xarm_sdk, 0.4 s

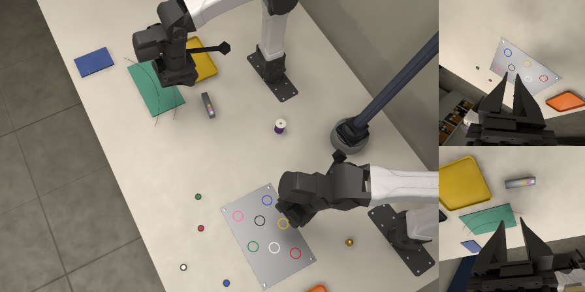R 324 -345 134, 10 0 -100, 14 99 1, 32. L 269 79 134, 22 -25 -94, -19 94 -30, 17. Camera 581 215 1085, -21 -33 -92, -85 53 0
right.set_servo_cartesian([324.0, -345.1, 133.6, 179.2, 5.6, 171.8])
right.set_gripper_position(361)
left.set_servo_cartesian([269.2, 78.8, 134.3, -162.5, 9.1, -165.7])
left.set_gripper_position(197)

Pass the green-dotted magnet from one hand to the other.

right.set_servo_cartesian([364.6, -269.1, 116.8, 178.8, 5.7, 165.5])
left.set_servo_cartesian([278.3, 70.3, 123.1, -149.9, 12.7, -155.0])
